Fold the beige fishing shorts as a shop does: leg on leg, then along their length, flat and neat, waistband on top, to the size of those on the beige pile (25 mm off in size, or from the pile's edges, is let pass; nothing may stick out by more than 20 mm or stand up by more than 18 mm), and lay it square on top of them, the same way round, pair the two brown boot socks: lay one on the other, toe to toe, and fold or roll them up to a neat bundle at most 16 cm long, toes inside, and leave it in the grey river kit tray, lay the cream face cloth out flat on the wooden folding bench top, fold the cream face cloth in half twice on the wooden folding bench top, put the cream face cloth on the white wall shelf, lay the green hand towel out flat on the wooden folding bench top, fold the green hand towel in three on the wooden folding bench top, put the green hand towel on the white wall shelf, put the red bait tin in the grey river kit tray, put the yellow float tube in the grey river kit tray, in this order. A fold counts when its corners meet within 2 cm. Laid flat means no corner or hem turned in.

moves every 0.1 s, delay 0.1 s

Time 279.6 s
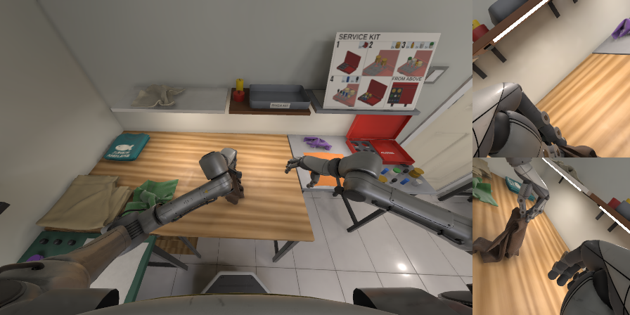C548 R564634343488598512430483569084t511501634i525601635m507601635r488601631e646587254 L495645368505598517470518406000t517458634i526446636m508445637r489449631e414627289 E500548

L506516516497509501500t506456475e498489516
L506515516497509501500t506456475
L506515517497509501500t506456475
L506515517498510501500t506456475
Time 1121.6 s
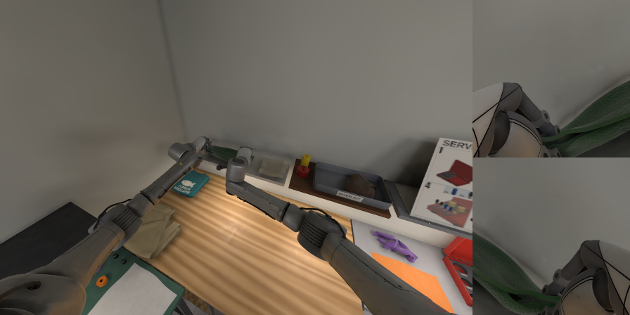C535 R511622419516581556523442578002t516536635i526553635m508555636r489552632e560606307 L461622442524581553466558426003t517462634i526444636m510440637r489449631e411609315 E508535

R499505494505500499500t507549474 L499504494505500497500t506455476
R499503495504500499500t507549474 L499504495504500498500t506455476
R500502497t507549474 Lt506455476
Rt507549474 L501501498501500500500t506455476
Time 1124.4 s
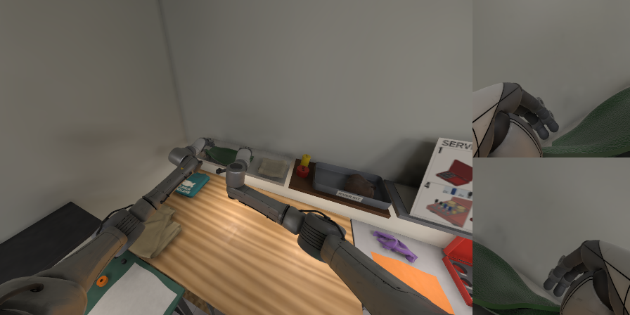C535 R511622420519576563521435573048t513518634i525581636m507582635r489582632e559606307 L462622444527576559469565431047t513482634i525419635m506419635r489418632e413612314 E508535

R502498501t500498500 L501499501
R502498501 L502499501t500502501
Rt500501500 L501499501
R500499498t500502501 L501499497t500500501
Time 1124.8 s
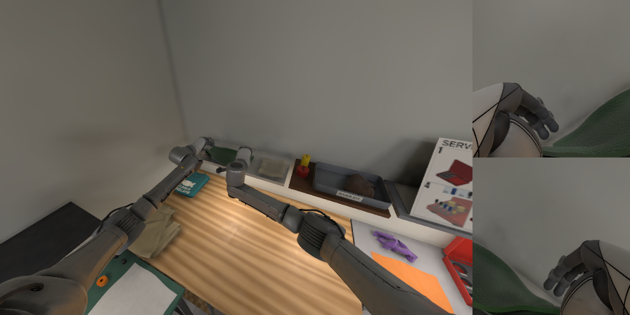C535 R511621421519576562521435573050t513516634i525581636m507582635r489582632e559606307 L462622445527576559469565431049t513484635i525419635m506419635r489418632e413611314 E508535

R499499494t500503501 L499499494t500499500
R498499492t501503500 L498500492
R498499492 L498499492t500500499
R498499493t500502499 L498499493
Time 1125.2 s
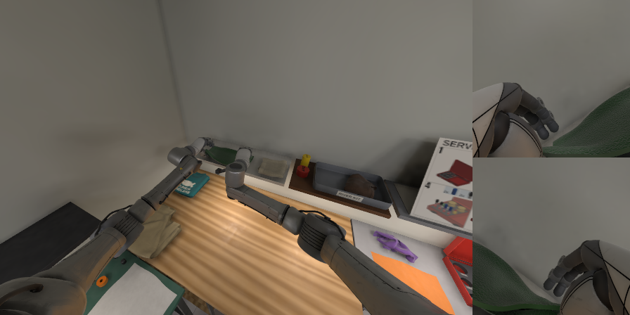C535 R510621418519576563521435573046t513519634i525581636m507582635r489582632e559607306 L461622442527576559469565431046t513481635i525419635m506419635r489418632e412612312 E508535

R498500493t500501500 L498499493t500500499
R498500493 L499499493t500498500
R498499492 L498499492
R498498492e501499501 L498499492
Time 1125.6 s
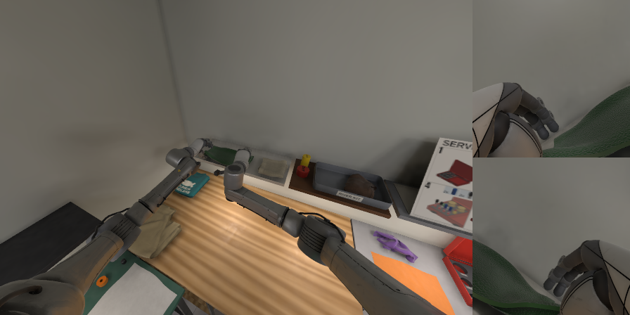C535 R509622416519576563521435573045t514520634i525581636m507582635r489582632e559608306 L460622440527576559469565431046t513481634i525419635m506419635r489418632e411613311 E508535

R498498492 L498499492
R498498493 L499499492
R498499493 L499498492
R498499492 L498499492
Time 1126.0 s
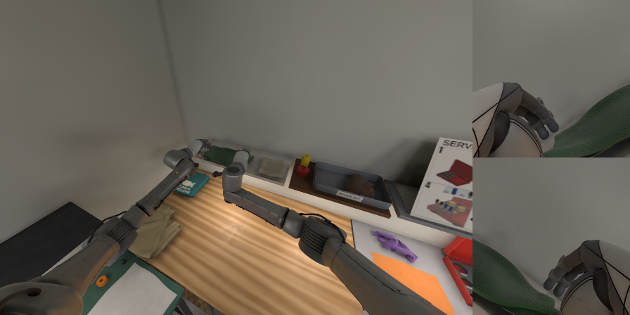C535 R508621414519576563521435573045t514520634i525581636m507582635r489582632e560608305 L458622437527576559469565431045t514480634i525419635m506419635r489418632e409615309 E508535

R498499492 L497499492
R498499492 L497498492
R498499492 L498499493
R498499492 L498499493
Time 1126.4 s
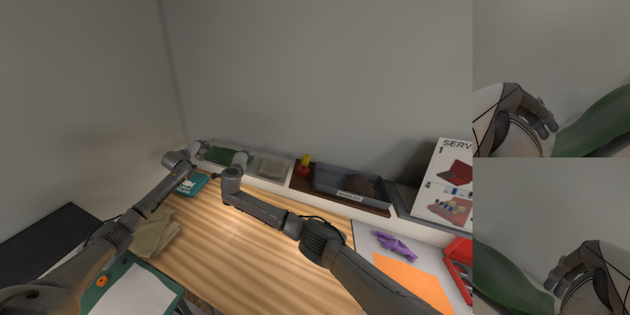C535 R506621411519576563521435573045t514520634i525581636m507582635r489582632e560610305 L457622435527576559469565431045t514480634i525419635m506419635r489418632e407616306 E508535

R498499493 L499499493
L500498495
hold
hold
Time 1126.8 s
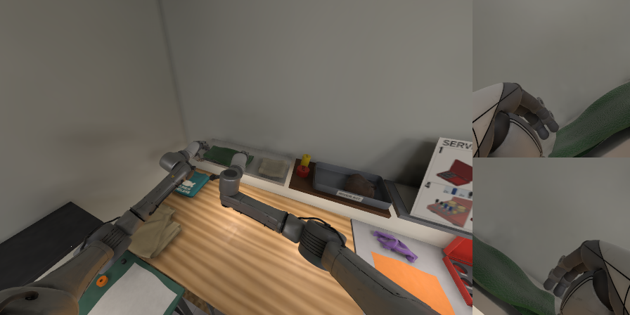C535 R505621409519576563521435573045t514520634i525581636m507582635r489582632e560611304 L456622433527576559469565431045t514480634i525419635m506419635r489418632e405617305 E508535

hold
hold
R503494497500499501500 L500495498499500501500
R504489495499498502500 L499491498498500501500
R507484494498497502500 L499485498496499502500
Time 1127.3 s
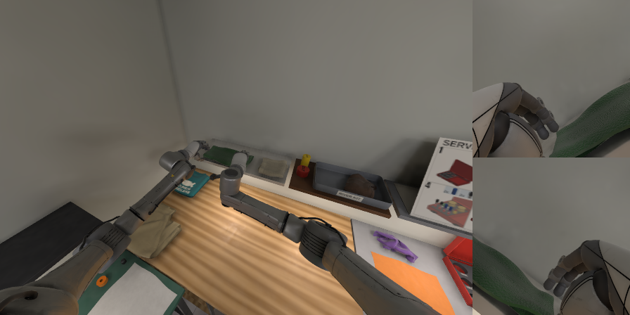C535 R506620409518576562521435573045t514520634i525581636m507582635r489582632e560611304 L456621433527576559468564430045t514480634i525419635m506419635r489418632e405616305 E508535

R509480494498496503500 L499482498495499502500e492482511
R510480494497496504500 L498481498495499503500e491480512
R510482494497496504500 L498483499495500503500
R511487494497496503500 L498485500494500502500
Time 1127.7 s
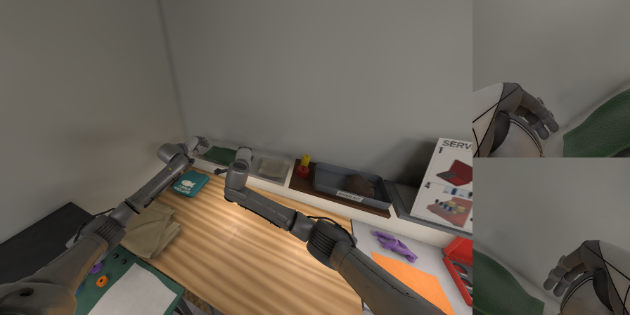C535 R509612407509580560520440577045t514520634i525581636m507582635r489582632e568610304 L454614433523582553467558425045t514480634i525419635m506419635r489418632e400609309 E508535

R512491495496496504500 L497485501494499502500
R513493496496495506500e517497500 L498486501494499502500
R514494496496495507500 L498487501495499503500
R516494498495495507500 L498488502495499503500
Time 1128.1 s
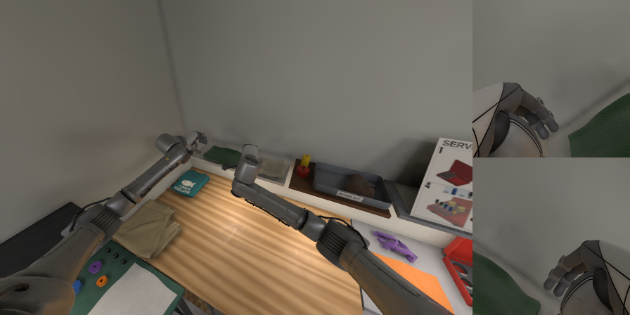C535 R513610405501583556519445581045t514520634i525581636m507582635r489582632e573610303 L453610433520586546467551421045t514480634i525419635m506419635r489418632e399604312 E508535

R516494499495495506500 L499487503494499502500
R516495501496496506500 L498488504494499502500
R517496502496496507500 L497489504494499503500
R519496504495495507500 L497489504494499503500
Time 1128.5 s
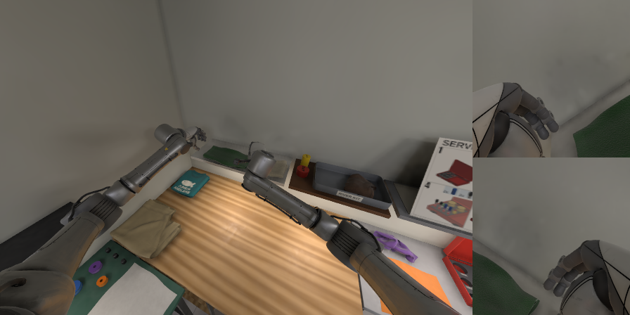C535 R519608405489586550518452586045t514520634i525581636m507582635r489582632e580609302 L451606435517590539466543416045t514480634i525419635m506419635r489418632e399597317 E508535

R520496505495495507500 L498489505495499502500
R521496506495495507500 L498490505495499502500
R522497507495496507500 L498490506494499503500
R523496508496496507500e518488501 L498491507494499503500
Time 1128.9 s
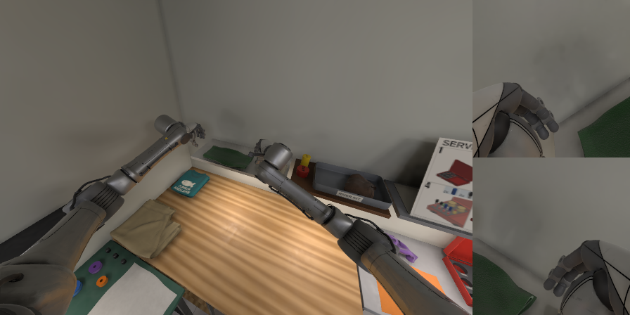C535 R526607408477588542515461591045t514520634i525581636m507582635r489582632e587607301 L450602438513594532466534412045t514480634i525419635m506419635r489418632e400590321 E508535

R523497509496495507500 L497491507495499502500
R525497510496495506500 L497492507495499502500
R525497511495495507500 L498493508495499503500
R525498512495496507500 L498494509495499503500
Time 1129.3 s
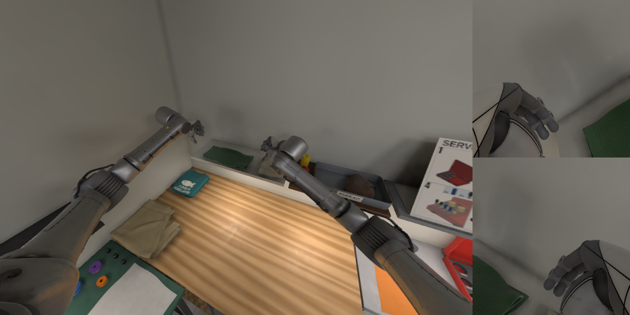C535 R536607413464588533512470595045t514520634i525581636m507582635r489582632e597601301 L448599442509597523466525409045t514480634i525419635m506419635r489418632e405581327 E508535

R525498513496496507500 L498495509495498502500
R521499510497496505500 L498496507495499502500
R516498507498497504500 L499497505497499502500
R509497503499499502500 L500497501
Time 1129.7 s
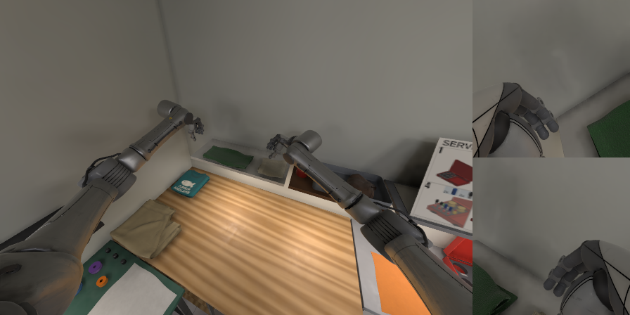C535 R544607417456586526509475596045t514520634i525581636m507582635r489582632e600597302 L447598445506598517467518407045t514480634i525419635m506419635r489418632e409576331 E508535

L500498498500500500500
hold
L500499498
hold
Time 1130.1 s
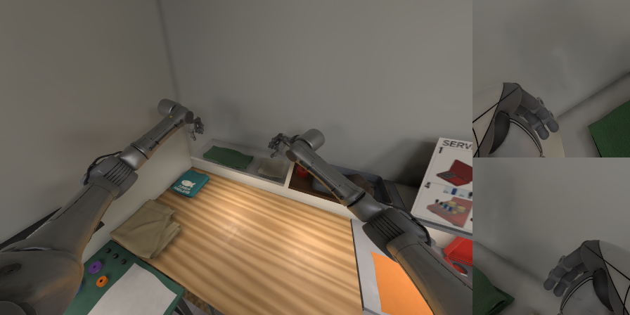C535 R545606418455586525509476597045t514520634i525581636m507582635r489582632e601596302 L447598446506599516467517407045t514480634i525419635m506419635r489418632e411574332 E508535

hold
R501500499
R500500499
hold
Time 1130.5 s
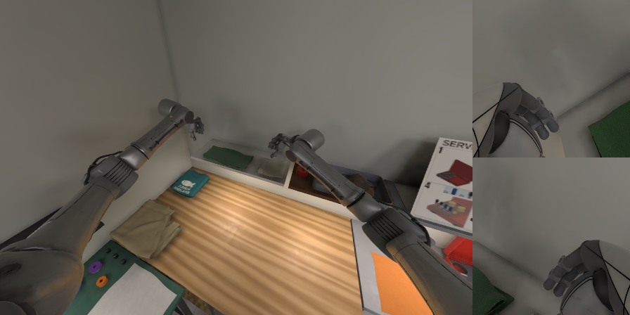C535 R545607418455586525509476597045t514520634i525581636m507582635r489582632e601596302 L447598446506599516467517407045t514480634i525419635m506419635r489418632e411574332 E508535

R500499498
hold
hold
R497499500501501499500
R493500502501501497500
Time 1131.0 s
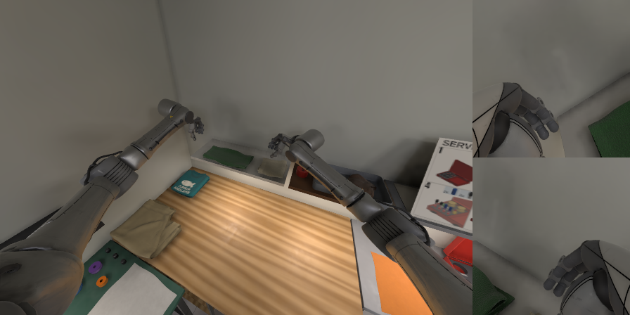C535 R545607418456586526509476597045t514520634i525581636m507582635r489582632e601596302 L447598446506599516467517407045t514480634i525419635m506419635r489418632e411574332 E508535

R488500504502502495500
R485500505503502494500
R484501506503502493500
R484502506503503493500
